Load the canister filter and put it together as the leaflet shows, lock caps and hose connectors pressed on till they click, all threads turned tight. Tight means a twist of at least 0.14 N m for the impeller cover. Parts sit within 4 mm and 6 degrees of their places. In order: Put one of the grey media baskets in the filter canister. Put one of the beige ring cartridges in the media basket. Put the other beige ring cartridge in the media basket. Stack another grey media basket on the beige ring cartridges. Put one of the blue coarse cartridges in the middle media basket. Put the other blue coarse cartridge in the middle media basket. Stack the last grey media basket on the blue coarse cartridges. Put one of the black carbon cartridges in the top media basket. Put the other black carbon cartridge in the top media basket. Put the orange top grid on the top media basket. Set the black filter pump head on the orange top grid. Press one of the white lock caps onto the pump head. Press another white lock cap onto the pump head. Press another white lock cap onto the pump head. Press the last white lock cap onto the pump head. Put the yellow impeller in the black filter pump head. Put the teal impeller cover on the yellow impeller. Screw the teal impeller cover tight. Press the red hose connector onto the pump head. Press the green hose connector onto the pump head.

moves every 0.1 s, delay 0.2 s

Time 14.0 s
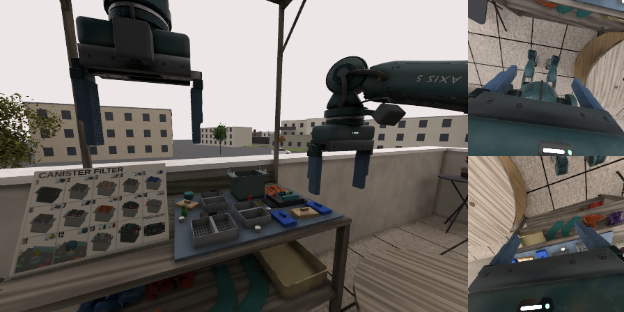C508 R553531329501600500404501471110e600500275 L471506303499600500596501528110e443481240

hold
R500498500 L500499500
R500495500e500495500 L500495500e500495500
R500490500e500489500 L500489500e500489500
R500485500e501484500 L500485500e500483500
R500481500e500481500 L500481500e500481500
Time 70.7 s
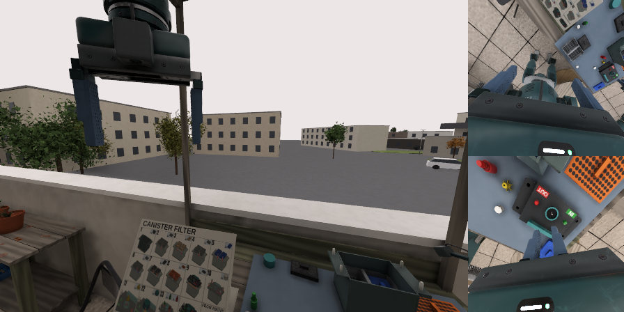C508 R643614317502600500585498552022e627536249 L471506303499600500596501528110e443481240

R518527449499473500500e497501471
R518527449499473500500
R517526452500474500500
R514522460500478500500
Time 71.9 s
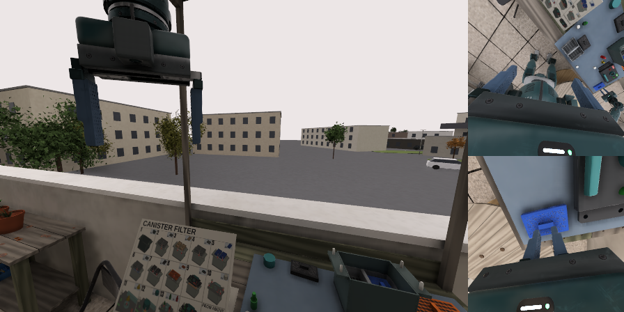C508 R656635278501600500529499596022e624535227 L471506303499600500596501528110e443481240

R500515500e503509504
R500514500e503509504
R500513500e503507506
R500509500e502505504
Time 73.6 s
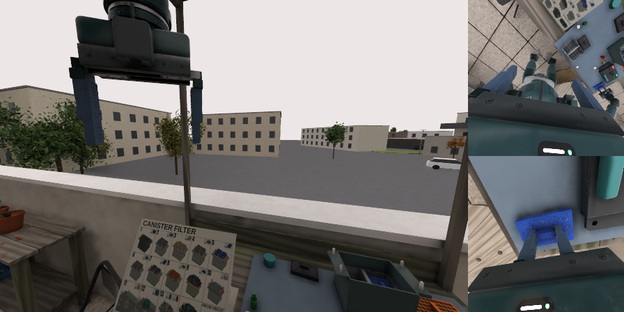C508 R656645278501600500529500596035e626541230 L471505303499600500596501528110e443481240

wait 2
R500489500
R499477502
R496464507
R492455514
R485457526
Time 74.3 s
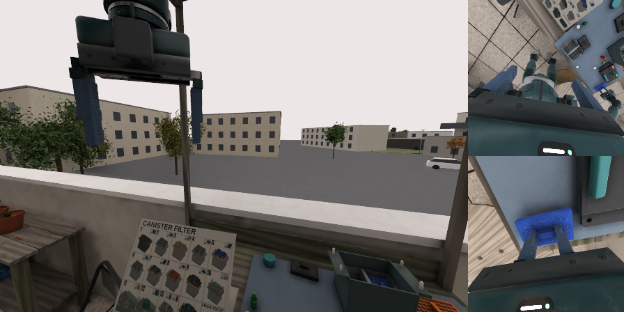C508 R656638279501600500529499596035e625538229 L471505303499600500596501528110e443481240

R480463537e500492510
R477468543e503497516
R476471545e504498521
R475472546e505502525
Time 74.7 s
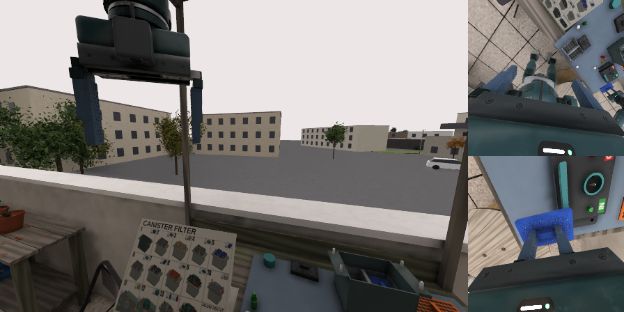C508 R649620292501600500530499596035e623531229 L471505303499600500596501528110e443481240

R475472546e506506527
R476472545e506509529
R476473545500501500500
R475473545
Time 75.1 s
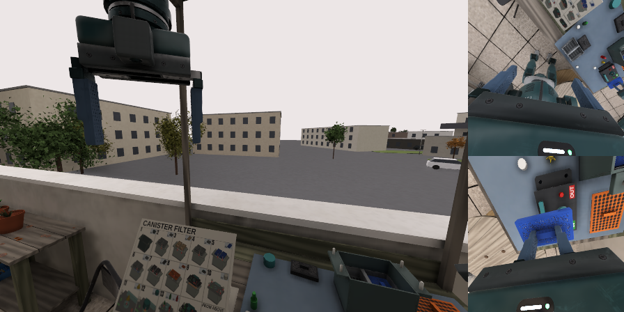C508 R638607313501600500530500596035e626532240 L471506303499600500596501528110e443482240

R475474546
R475481548
R474491549
R473503550
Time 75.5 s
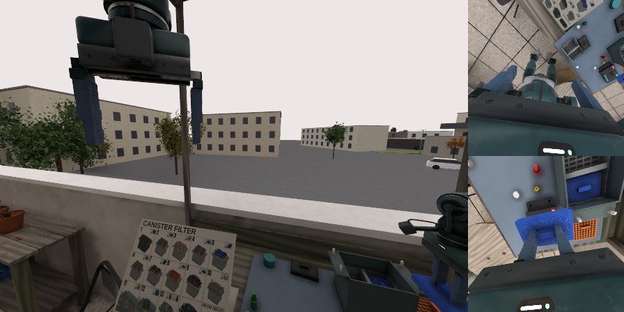C508 R627596333501600500531500595035e628539256 L471506303499600500596501528110e443481240

R473512550
R473517550
R474518548
R479519537
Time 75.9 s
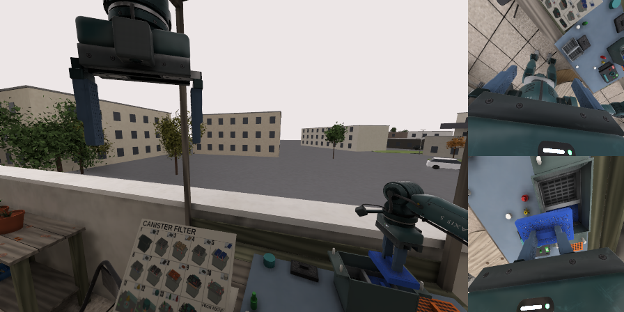C508 R615598355500600500531500595035e623559280 L471506303499600500596501528110e443481240

R486518525
R494511513
hold
hold
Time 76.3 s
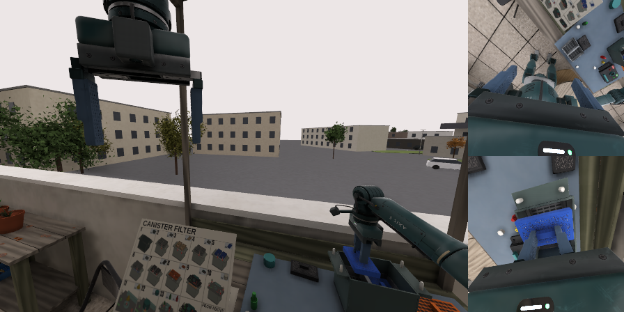C508 R608606369501600500531500595035e611569297 L471506303499600500596501528110e443481240

hold
R500507500
R501514500
R501520500
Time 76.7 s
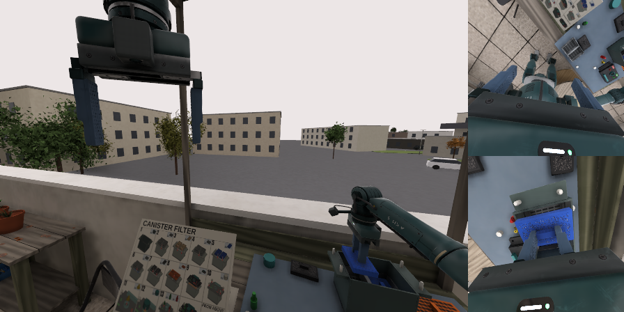C508 R608607370501600500531499595035e610570297 L471506303499600500596501528110e443481240

R500524500
R499529500
R500532500
R500530500
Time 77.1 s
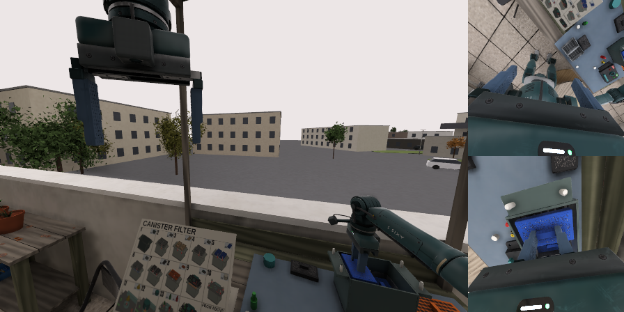C508 R608617370501600500531499595035e611572296 L471506303499600500596501528110e443481240

R500526500
R500520500
R500514500
R500507500
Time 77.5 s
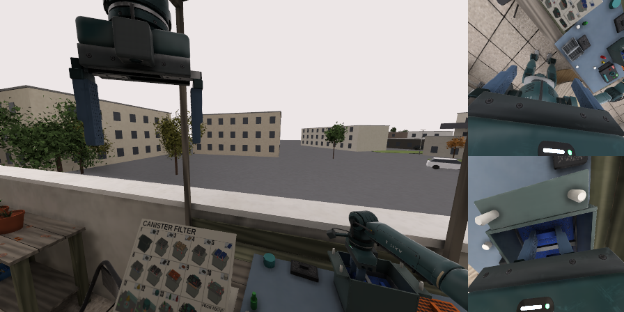C508 R608629370501600500531499595035e610576295 L471506303499600500596501528110e443481240

hold
hold
R500501500500500500511
hold
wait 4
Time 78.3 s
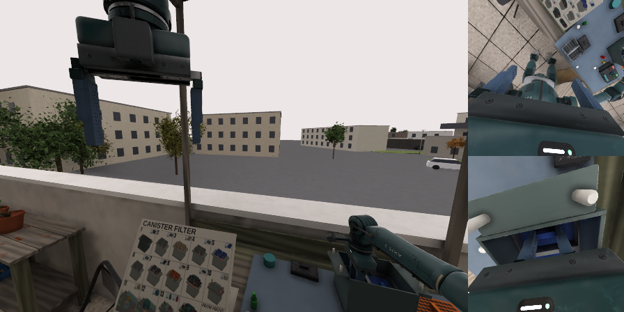C508 R608632370501600500531499595035e610577295 L471506303499600500596501528110e443481240

hold
hold
R500499500
hold
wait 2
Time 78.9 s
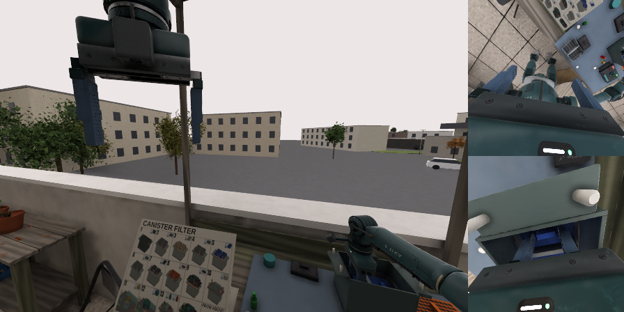C508 R608632370501600500531499595046e610577295 L471506303499600500596501528110e443481240

R500481500
R499462499500499500500
R494450496500496500500
R486446491500493500500
R475452483500486500500
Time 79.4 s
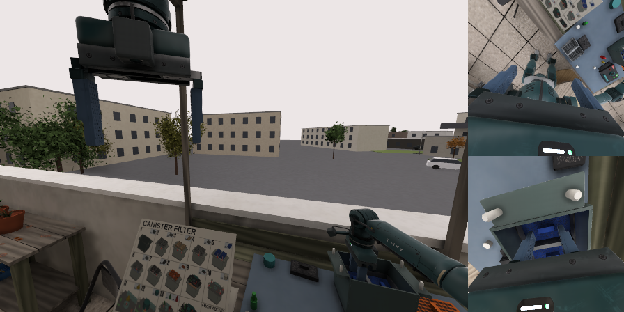C508 R608624370501600501530499595046e611574295 L471506303499600500596501528110e443481240

R465462476500480500500
R457477471499475500500
R452492468499473500500
R452508468499473501500
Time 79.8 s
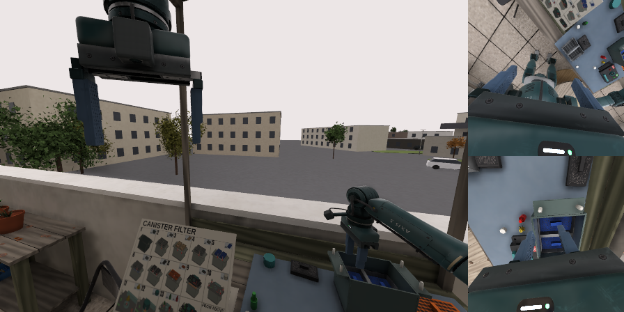C508 R597603363501600501510499599046e614568293 L471506303499600500596501528110e443481240

R453520469499473501500
R453527469499473501500
R453529469499473501500
R454529470500474500500
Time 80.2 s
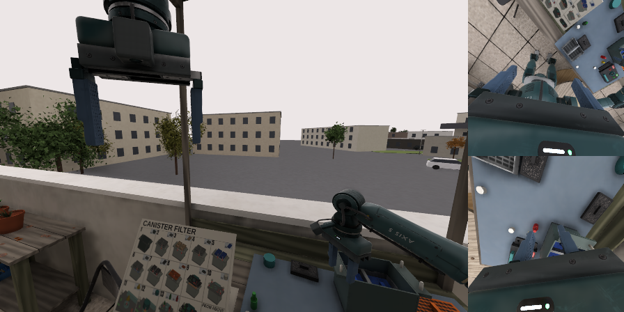C508 R576604349501600501469499595046e616568289 L471506303499600500596501528110e443481240

R454529470500474500500
R455529470499474501500
R455528470499475501500
R455528470500475500500
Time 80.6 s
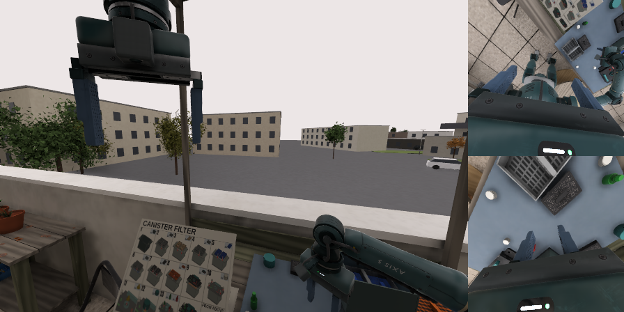C508 R555617336501600501434500575046e613575291 L471506303499600500596501528110e443481240

R457526471500475500500
R464522476500479500500
R473516483500485501500
R486509490500492501500
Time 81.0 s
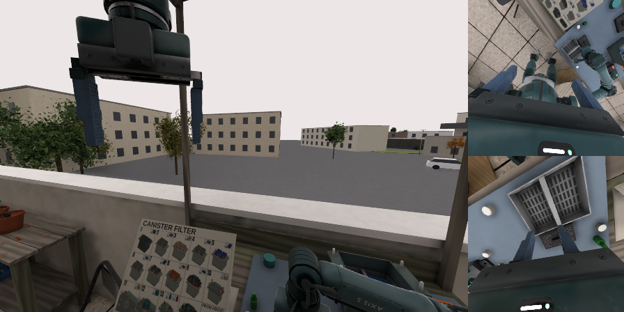C508 R535629323500600500410500544046e604586297 L471506303499600500596501528110e443481240

R496503497
R500500500
hold
R500501500500500500482
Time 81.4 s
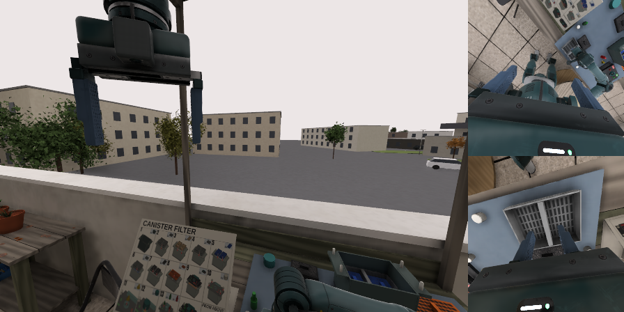C508 R527634318500600501405500530046e599591299 L471506303499600500596501528110e443481240

R501509501
R501517502
R501520502
R500520501
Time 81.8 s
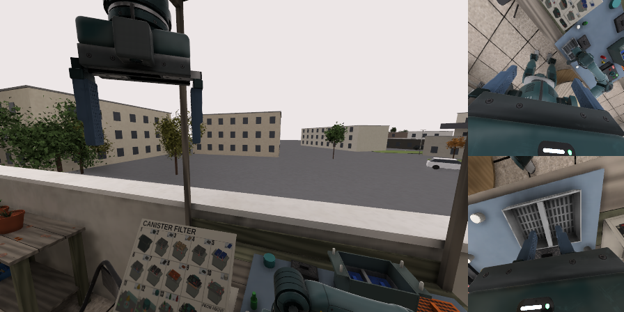C508 R528636318500600500405500530033e599591298 L471506303499600500596501528110e443481240

R500518500
R500514500
R500507500
hold
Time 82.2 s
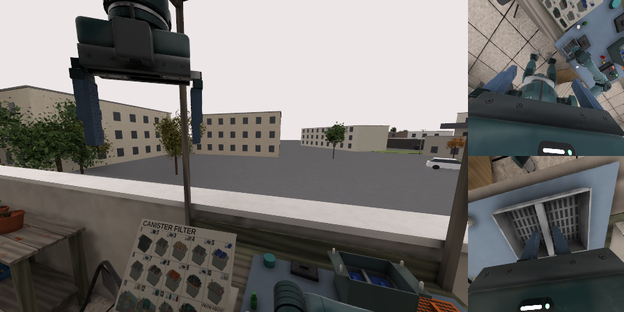C508 R528644318500600500405500530028e599593296 L471506303499600500596501528110e443481240

hold
R500500500500500500472
hold
hold
hold
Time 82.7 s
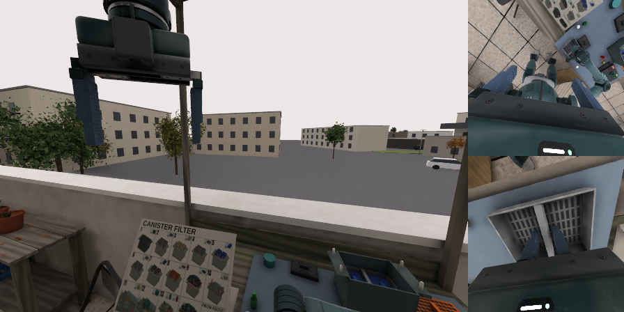C508 R528646318500600501405500530027e599594296 L471506303499600500596501528110e443481240

hold
hold
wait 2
R500490500
R500478500
